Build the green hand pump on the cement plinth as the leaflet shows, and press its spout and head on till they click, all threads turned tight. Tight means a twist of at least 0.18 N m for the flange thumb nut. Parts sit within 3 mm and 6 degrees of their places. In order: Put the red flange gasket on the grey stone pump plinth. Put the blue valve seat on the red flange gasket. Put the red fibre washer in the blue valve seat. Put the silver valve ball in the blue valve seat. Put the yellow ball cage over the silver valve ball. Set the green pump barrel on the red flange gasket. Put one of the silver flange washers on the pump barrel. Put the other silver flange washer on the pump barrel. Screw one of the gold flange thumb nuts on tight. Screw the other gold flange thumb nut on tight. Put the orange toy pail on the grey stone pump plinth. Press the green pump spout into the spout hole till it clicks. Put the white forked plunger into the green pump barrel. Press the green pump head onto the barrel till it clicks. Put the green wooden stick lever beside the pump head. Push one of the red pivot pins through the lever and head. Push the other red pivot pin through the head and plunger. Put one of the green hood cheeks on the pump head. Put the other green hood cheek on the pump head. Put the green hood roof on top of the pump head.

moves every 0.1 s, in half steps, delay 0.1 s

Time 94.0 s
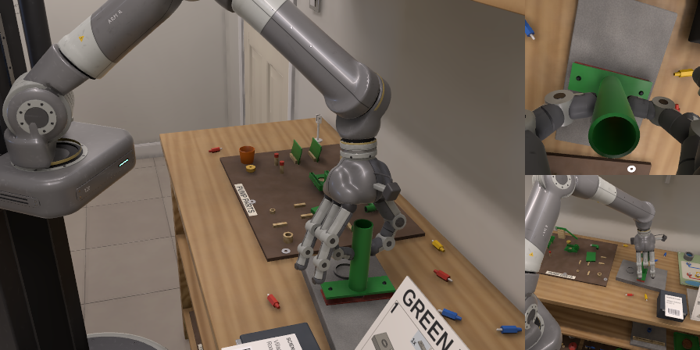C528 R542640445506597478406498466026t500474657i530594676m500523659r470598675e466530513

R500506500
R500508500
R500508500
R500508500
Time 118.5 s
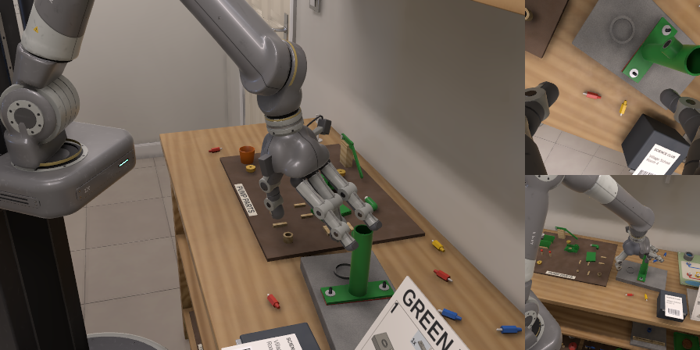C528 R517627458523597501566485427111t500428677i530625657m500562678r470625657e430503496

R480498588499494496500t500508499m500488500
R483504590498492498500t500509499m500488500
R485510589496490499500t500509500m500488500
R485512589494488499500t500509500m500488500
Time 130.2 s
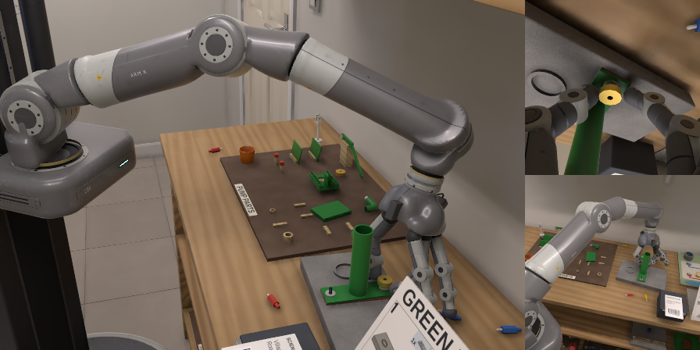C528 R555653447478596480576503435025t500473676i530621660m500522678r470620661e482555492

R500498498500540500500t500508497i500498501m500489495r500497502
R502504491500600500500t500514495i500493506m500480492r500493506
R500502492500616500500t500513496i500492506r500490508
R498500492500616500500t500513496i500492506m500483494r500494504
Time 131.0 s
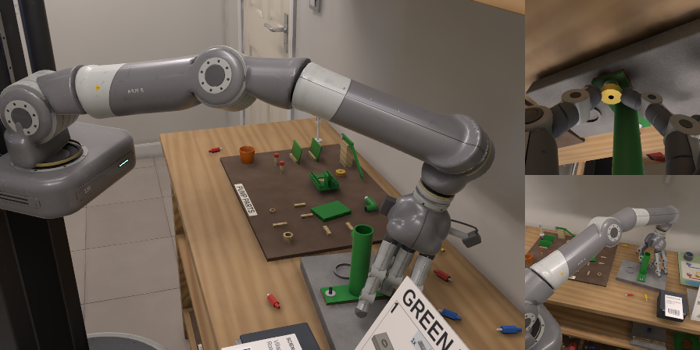C528 R555653446476596517450503413021t500475675i530615665m500520677r470607671e484571477

R500500500500484500500t500499500
R503502503500418500500
R506502507500392502500
R503498505500388500500
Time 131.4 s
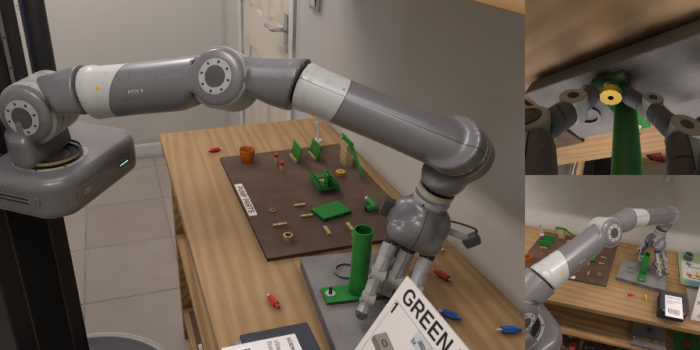C528 R555653446471595506490503401024t500473675i530618663m500520677r470611668e485573479

R499498506500386500500
R497498507498386500500i500506494m500498500r500513489
R499498506498386500500t500507498i500503497m500490497r500510492
R499498506500416500500t500511497i500497502m500483494r500505496
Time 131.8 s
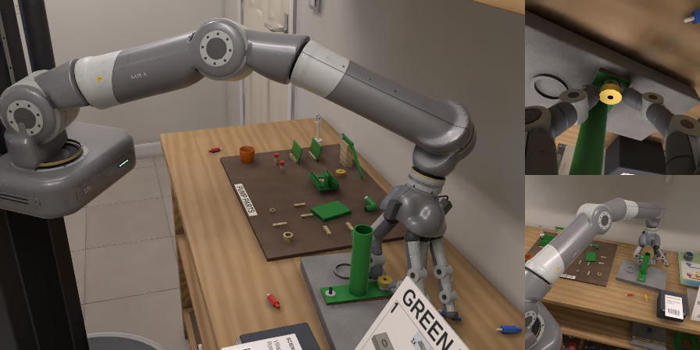C528 R555653447476595482570504429022t500474675i530621660m500519677r470617664e483558491

R500498500500502500500t500512496i500492506m500483493r500497502
R501498496500580498500t500512496m500482493r500494505
R503500493500612500500i500492506r500495504
R501498494500616500500i500492505r500497502
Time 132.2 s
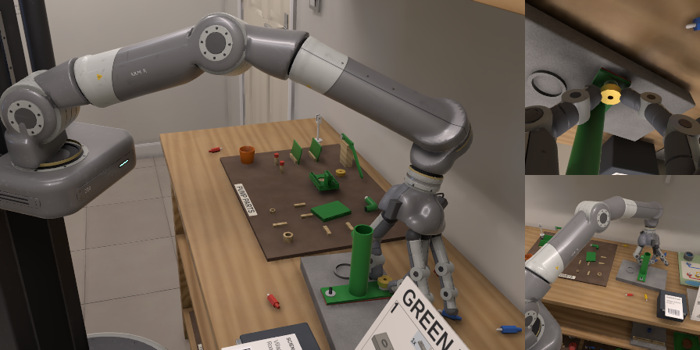C528 R555653446472595491540503408019t500476675i530613666m500518677r470611668e485565487

R499500494500616500500i500492505r500497502
R497500495502616500500t500508498i500497502m500489496r500499500
R497498495502610500500t500502499i500503498m500497499r500503498
R497498497502592500500t500499500i500506497m500501500r500505497
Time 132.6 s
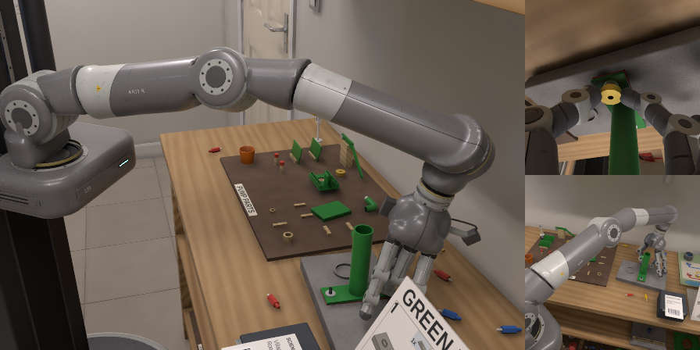C528 R555653446474595516456503410020t500475675i530607670m500518677r470606672e484572477

R500500500500516500500t500498500m500501500
R503500503500436500500t500499500
R505502505500398500500i500500499
R503500505500388500500i500502498
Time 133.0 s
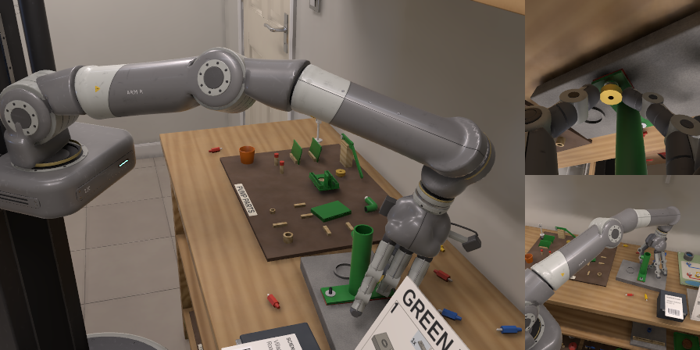C528 R555653446472595509481503402024t500474675i530612667m500521677r470609670e485573478

R499498506500386500500i500501499
R499498506498386500500t500498501i500513490m500500501r500512491
R499498506498386500500t500503499i500510492m500496499r500515488
R497498507500392500500t500508498i500501499m500488496r500510492
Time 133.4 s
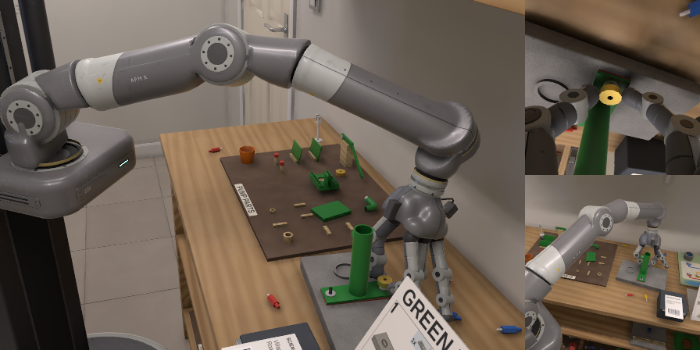C528 R555653447475595484563503423024t500473676i530622660m500520678r470617664e483560490

R498498502500464500500t500513496i500495504m500481493r500499501
R502498498500556500500i500493506m500483493r500492506
R505500493500604500500t500511496i500495504m500480492
R501500494500616500500i500496503r500492506
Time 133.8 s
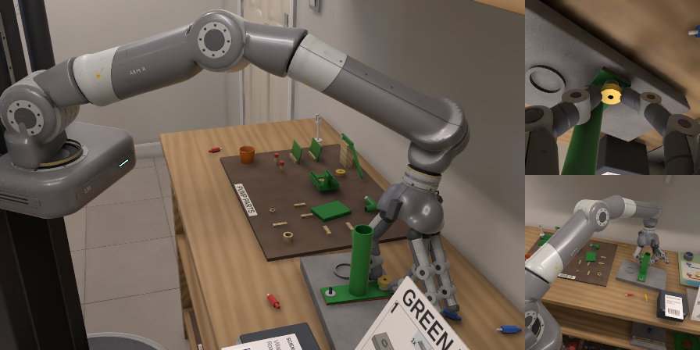C528 R555653446472595489548503412019t500476675i530613667m500517677r470614666e484564488

R499500494500618500500t500512496i500496503m500482493r500492505
R499500494500616500500t500510497m500485494
R499500496500610500500t500504499i500501500m500493498r500499500
R497500497500606500500t500499500i500502498m500501500r500506496
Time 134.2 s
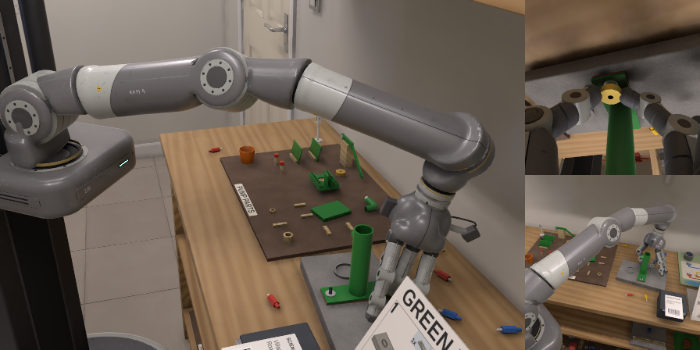C528 R555653446473595513464502407019t500476675i530610669m500518677r470607670e484573477

R498500498502578500500t500498500m500502500
R500500498502536500500
hold
Rt500499500
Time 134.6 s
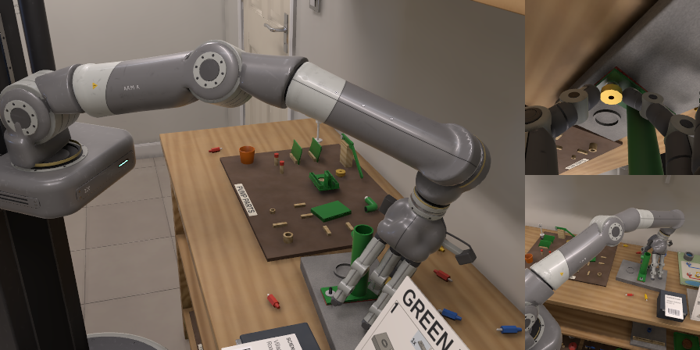C528 R555653446479595522434503425024t500474675i530606672m500521677r470613666e483569476

Ri500506496
R500500502500470498500t500501500m500499499
R501500504499424496500t500502500
R502500508498396498500
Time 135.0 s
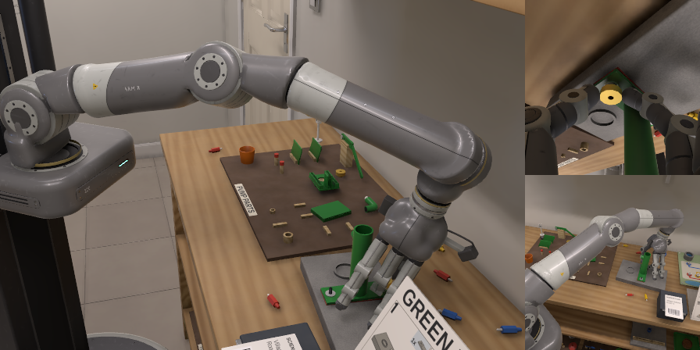C528 R555653446476596516456504410023t500474675i530609669m500520677r470613666e484570477

R502500508498388500500
R501500506500386500500
R499500506500386500500t500502500m500498500
R499498506498386500500t500499501i500515488m500501501r500511491
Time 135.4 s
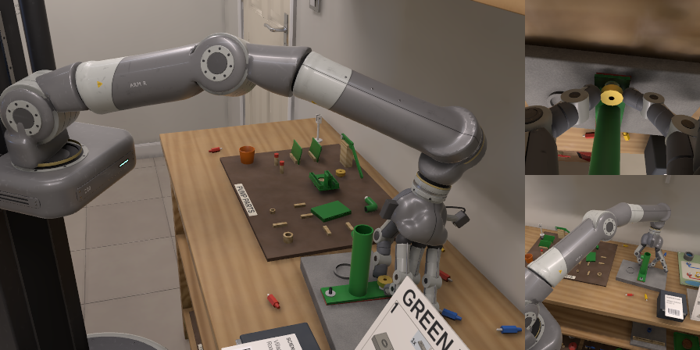C528 R555654447472596492540504408023t500475675i530610669m500521677r470613666e484564486

R497498507498386500500t500504499i500513490m500494498r500509493
R499498504500438500500t500509497i500507494m500485495r500500499
R500498498500532500500t500513496i500496503m500481493r500492506
R503500493500596500500t500510496i500492506r500492506
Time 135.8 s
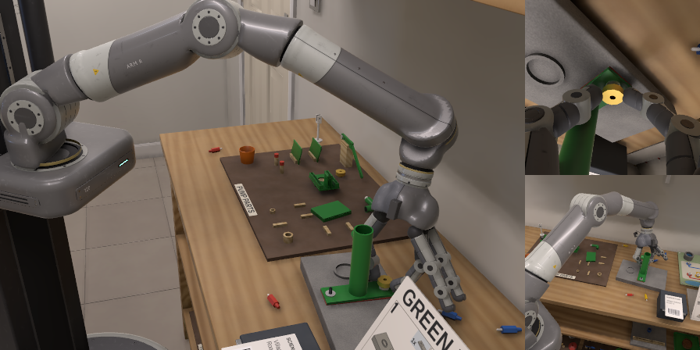C528 R555653447477596482570503429019t500477675i530619662m500520677r470616663e482557491

R501500494500614500500t500510497i500492506m500483494r500492505
R499500494500616500500t500511496i500492506m500482493r500492505
R497500495500616500500i500492505r500492505
R495500495502614500500t500506498i500498501m500491497r500499501
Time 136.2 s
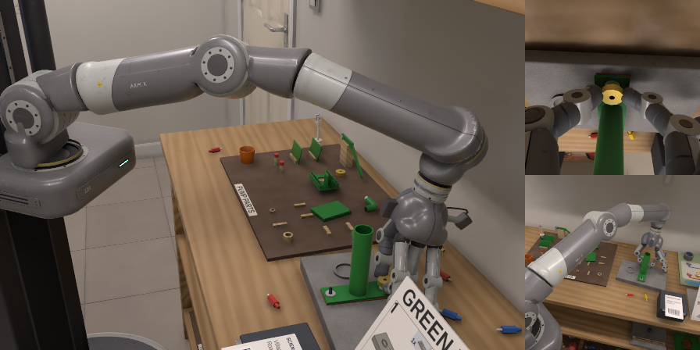C528 R555653446471596505491503400019t500477675i530610669m500519677r470607670e485570481

R495500495502610500500t500499500i500504497m500499500r500505497
R495500497502568500500t500498500m500501500
R498500500500482500500t500498500m500502500
R503500503500414500500
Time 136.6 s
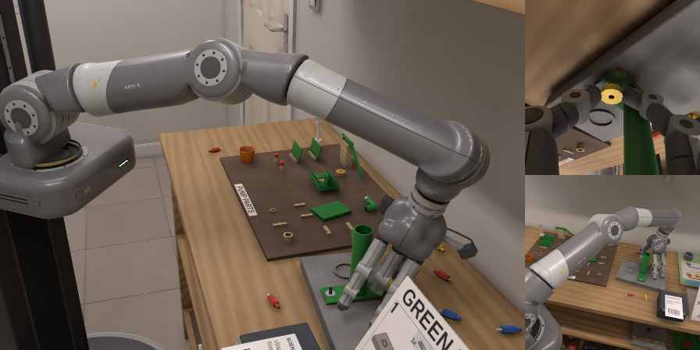C528 R554653446476596516453503412023t500475675i530613666m500521677r470611667e484569478

R505500505500390500500
R501500506500386500500
R499498506500386500500
R499498506498386500500i500511491r500513490
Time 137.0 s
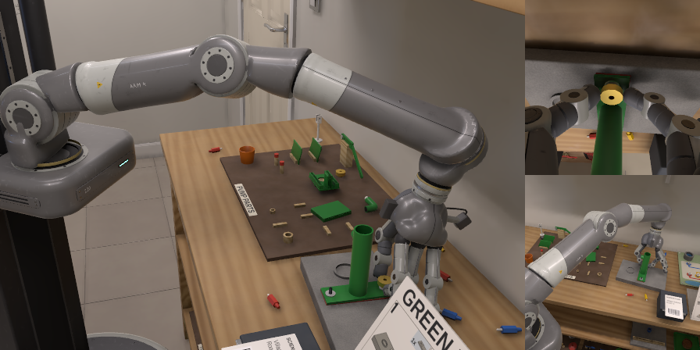C528 R555654447472596493536504407024t500474675i530613666m500522677r470612667e484565486

R499498506498386498500t500505499i500508494m500492498r500509493
R499498506500422498500t500510497i500499501m500484494r500500499
R498498500500512500500t500512496i500492506m500481493r500492506
R501500494500586500500i500492506
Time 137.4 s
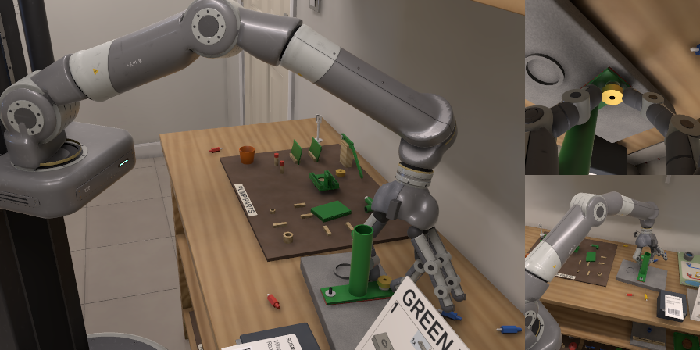C528 R555653447478596481573503431020t500477675i530617664m500520677r470616663e482555491

R503500493500612500500t500510497i500492506m500481493r500492505
R499500494500618500500i500492505r500492505
R497500495502618500500i500492505r500492505
R497500495502614500500t500506498i500497502m500489496r500498502
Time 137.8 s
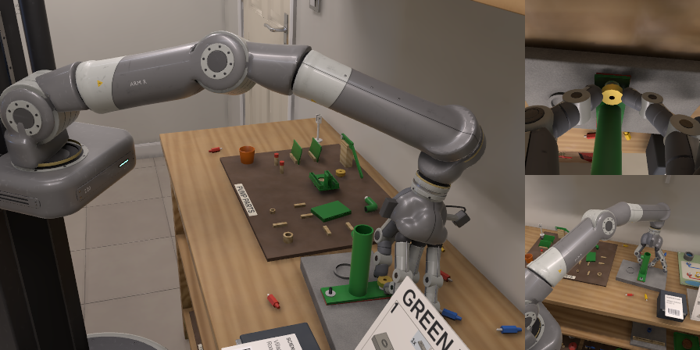C528 R555653446472596504495503400019t500477675i530607671m500519677r470607670e485569482

R495500495502612500500t500501500i500505497m500498500r500503498
R495500497502584502500t500499500i500506496m500501500r500505497
R498500500502500502500t500499500m500501500r500504497
R501500504500424500500
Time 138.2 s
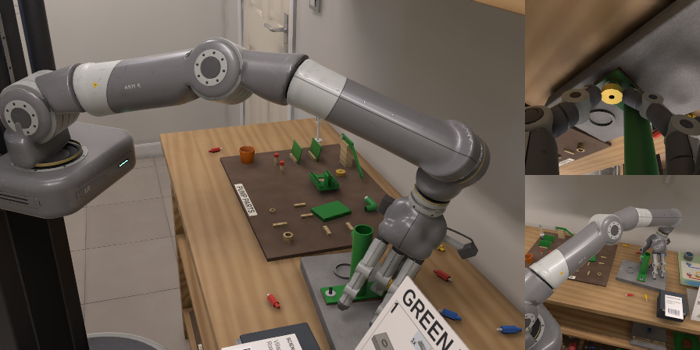C528 R554653446477596517450503414023t500475675i530611668m500521677r470610668e484570477

R504500507500392500500
R503500505500386500500
R501500506500386500500
R499498506498386500500i500512490m500498500r500513490
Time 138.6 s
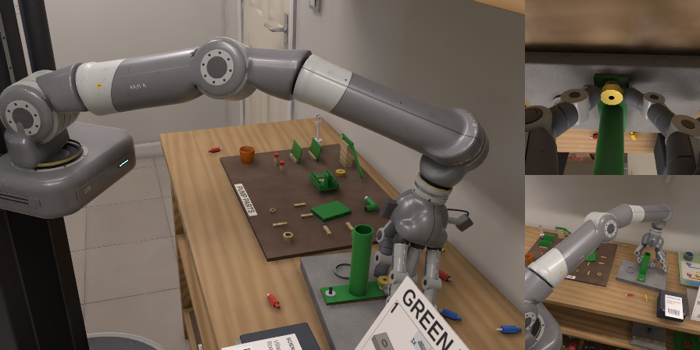C528 R555654447472596494531504405024t500475675i530612667m500522677r470611667e484566485

R497498507500386498500t500506498i500508494m500490497r500509494
R497498507500408500500t500511497i500499501m500483494r500500501
R500498502498492500500t500512496i500492506m500481493r500492506
R503498497500576500500m500481493r500492506
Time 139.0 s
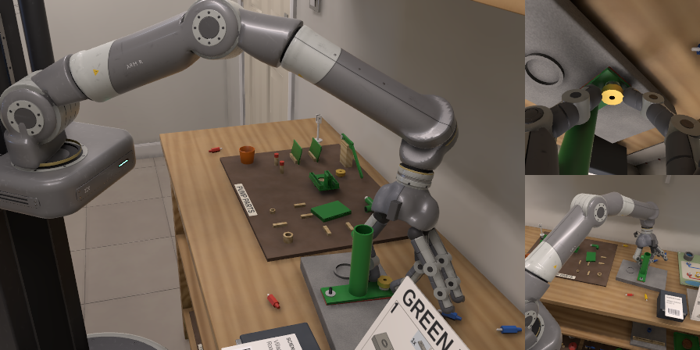C528 R555653447479596480575503434020t500477675i530615665m500521677r470615665e482555491

R503500493500612500500t500511496i500492505m500480492r500492505
R498500492500616500500i500492505r500492505
R497498495500616500500i500492505m500482493r500492505
R497498495502614500500t500508497i500496503m500487495r500496503
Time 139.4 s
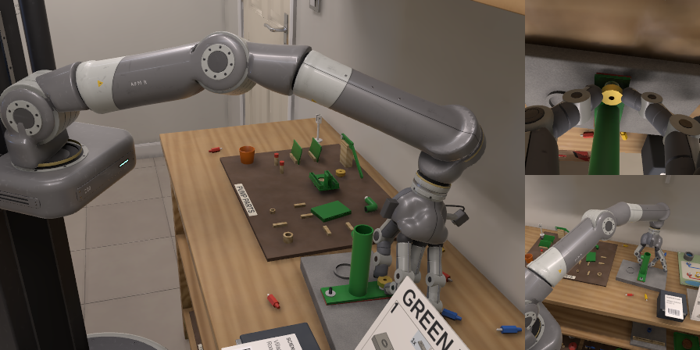C528 R555653446471596503499502400019t500477675i530606671m500519677r470606671e485570482

R495500495502612500500t500502500i500502499m500496499r500502499
R495498497502602500500t500499500i500505497m500501500r500505497
R496498499500562500500t500498500m500502500
R498500498500522500500i500503498r500503498
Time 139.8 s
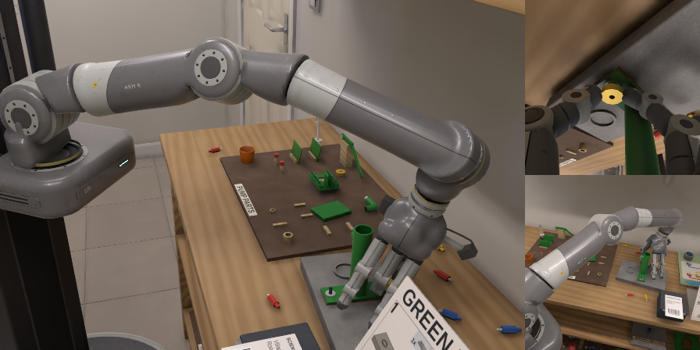C528 R554653446480596521435503424022t500475675i530608669m500521677r470608669e483567477

hold
hold
R500500500
Rt500501500
R500500500500474500500
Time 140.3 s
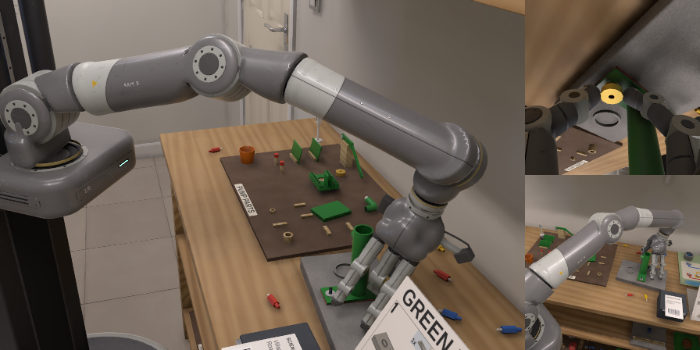C528 R554653446480596521434503425024t500475675i530610669m500522677r470610669e483567477

R502500502500430500500
R503502503500400500500
R501502506500390500500t500502500
R501498506500386500500t500502499
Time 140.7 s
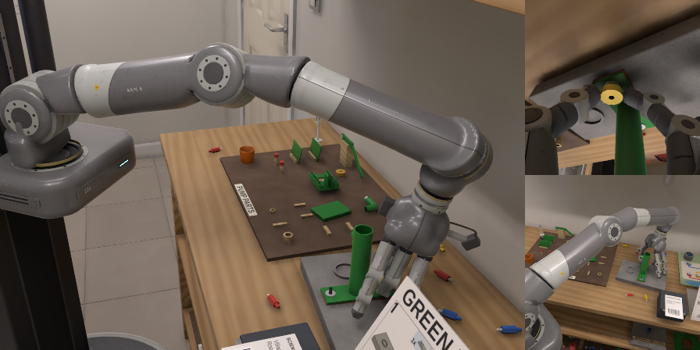C528 R555654446472596508484504401024t500474675i530610669m500522677r470610669e485570481

R501498506498386500500
R499498506498386500500t500500501i500515488r500515488
R497498505500386500500t500505499i500511492m500492498r500511492
R499498504500430500500t500510497i500502499m500484494r500502499e484448532
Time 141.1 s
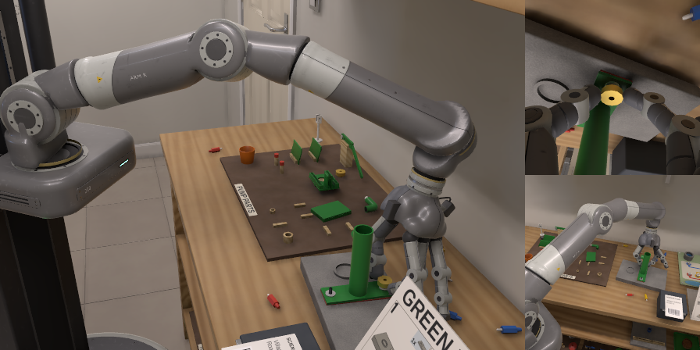C528 R555654447476596484566504425024t500475675i530616664m500522677r470616664e482556491

R500500500500522500500t500512496i500492506m500481493r500492506
R503500495500592500500t500512496i500492506m500481493r500492506
R503500493500614500500i500492506r500492506
R499500494500616500500i500492505r500492505
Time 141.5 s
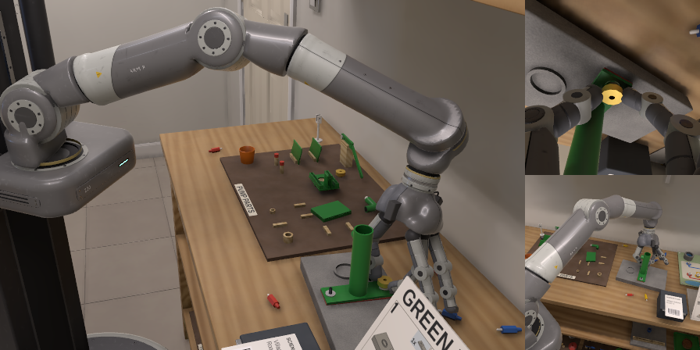C528 R555654447473596489546503411019t500477675i530612667m500519677r470613667e485565487

R499500494500616500500i500492505r500492505
R497500495502614500500t500506498i500498501m500490497r500498501
R495500495502612500500t500501500i500505497m500499500r500506496
R497500497500576500500t500498500i500506496m500501500
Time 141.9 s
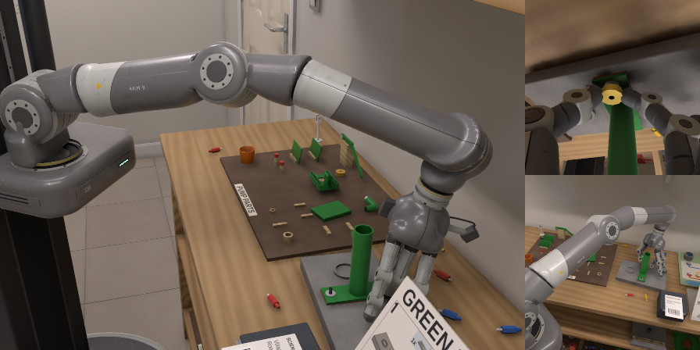C528 R555654446475596514462503408019t500477675i530606671m500519677r470606671e484570478

R500500500500490500500t500498500m500502500
R503500503500418500500
R503502505500390500500
R501500506500384500500
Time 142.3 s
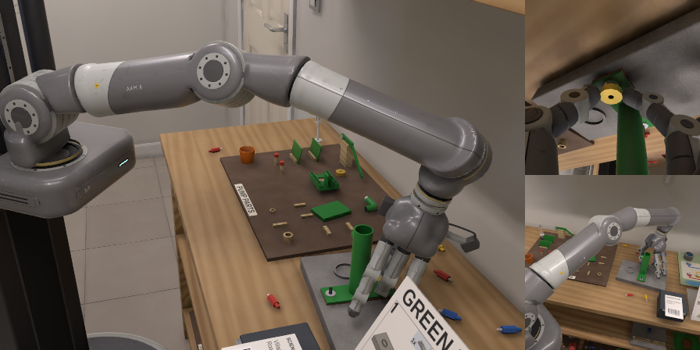C528 R555654446472596509479503402024t500474675i530611668m500521677r470612667e485571481

R501498506500384500500
R501498506498386500500t500502499i500513490m500497499r500512490
R497498507498386500500t500505499i500509494m500493498r500508494
R497498507500416500500i500502498m500491498r500502498
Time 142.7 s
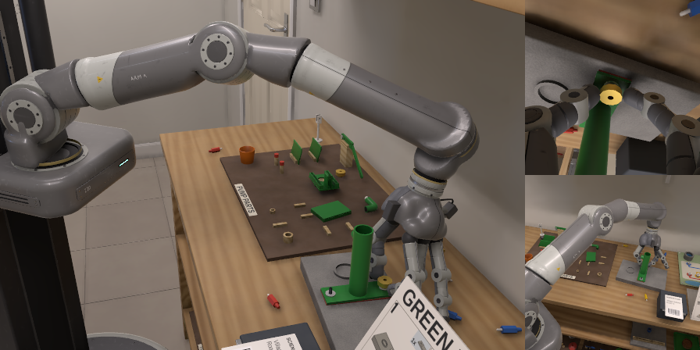C528 R555654447475596485562503422024t500474675i530617663m500522677r470617664e482557491

R500498500500502500500t500506499i500497503m500491498r500493505
R501500496500580500500t500506499m500490497
R503502493500612500500t500507498i500501500m500487496r500492505
R499500494500616500500t500508497i500500499m500487495r500492505
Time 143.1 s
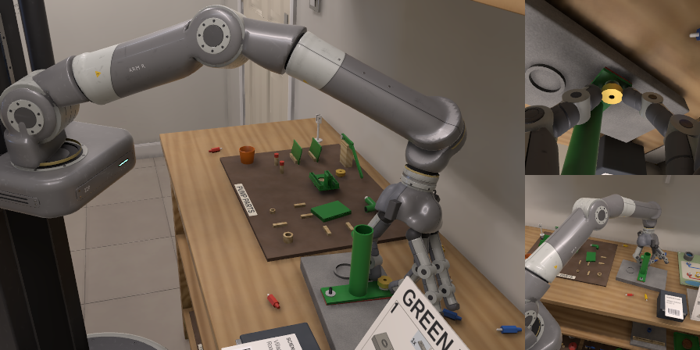C528 R555653447473596488550503414020t500476675i530614666m500520677r470613666e484564487

R499502494500616500500t500510497i500499501m500486495r500493505
R497502495502616500500t500506498m500491497r500497502
R495500495502612500500t500501500i500501500m500498500r500503498
R497500497502588500500t500498500m500501500r500505497
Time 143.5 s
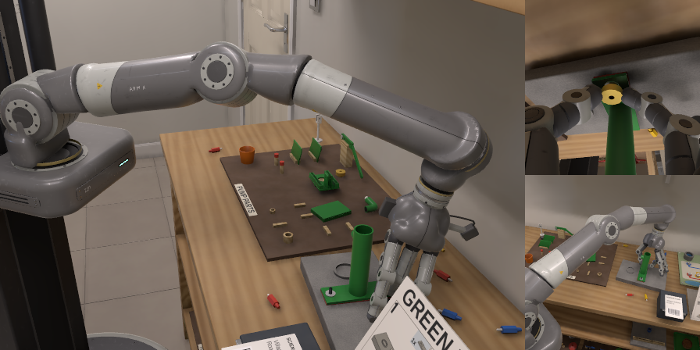C528 R555654446474596513465503406020t500477675i530614666m500520677r470606670e484570478

R500500500500508500500t500497500m500502500
R501502504500428500500
R503502505500394500500
R503500505500386500500t500501500m500501500
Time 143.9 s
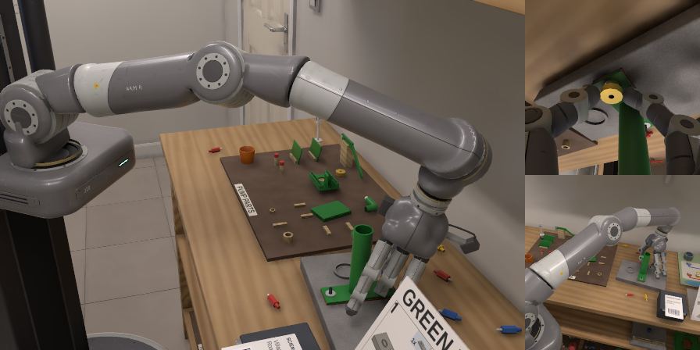C528 R555654446473596510475503403024t500474675i530615666m500521677r470611667e485571480

R501500506500384500500t500501500
R500498508498386500500t500503501i500510491m500498501r500513490
R499496506498386498500t500504501m500501501
R499498506500402500500t500503499i500507494m500493498r500509493
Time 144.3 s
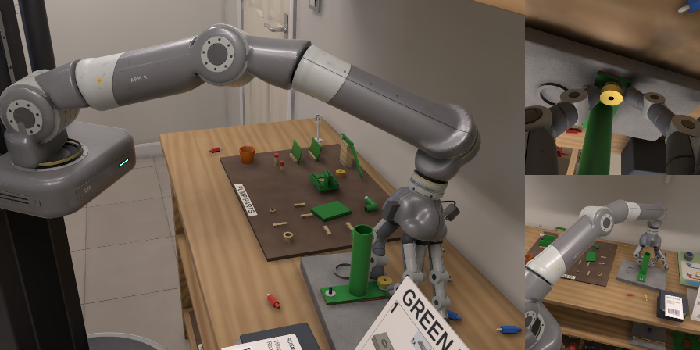C528 R555654447475596486558503419026t500474676i530618662m500524679r470618663e483558491

R500498502500482500500t500508497i500496503m500483494r500499501
R501500496500568500500t500512495i500492506m500477491r500493506
R502502491500610500500m500481493r500491508
R498500492500616500500t500513496i500492506m500481493r500490507
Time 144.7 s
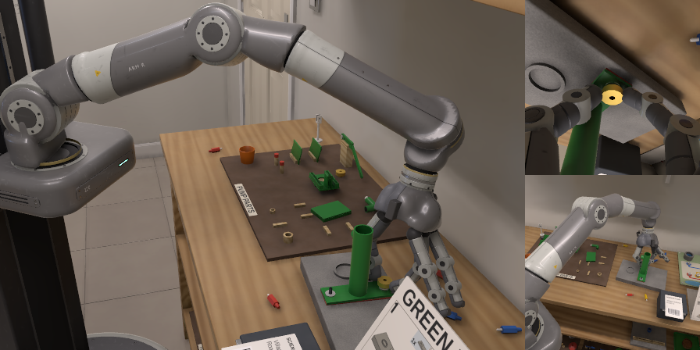C528 R555654447474596487554503416020t500476675i530617663m500519677r470619662e484563488

R497500495500616500500i500492505r500492506
R497500495502616500500t500510497i500495503m500486495r500496503
R495500495502616500500t500503499i500501499m500495498r500502499
R493500495502608500500t500499500i500506496m500500499r500504497
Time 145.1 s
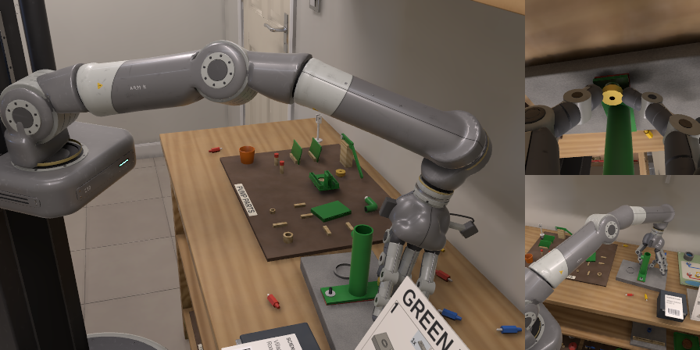C528 R555654446474596511471503404020t500477675i530609668m500520678r470611668e484570478

R495500497502570500500t500497500m500502500
hold
R500500500500506500500
hold
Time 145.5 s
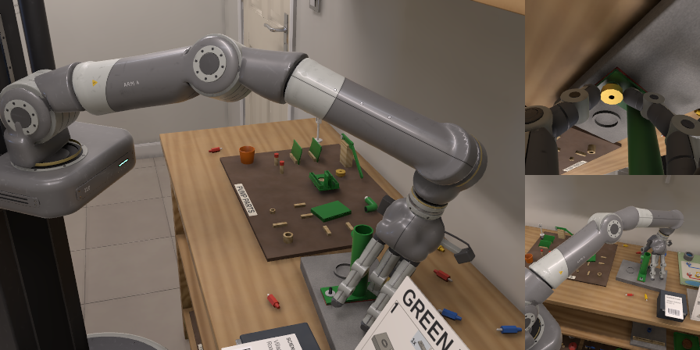C528 R554654446480596521435504424025t500474676i530615664m500522678r470613667e483567477

hold
R500500502500454502500
R501500504500406502500
R503502503500390500500
